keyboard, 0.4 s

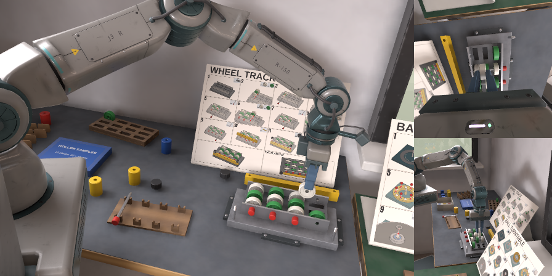R 285 535 753, 0 100 0, -25 0 -97, 13. Base. Camera 648, 3 50 87, 100 -7 0

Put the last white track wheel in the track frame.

> d22 f25 s14 x7
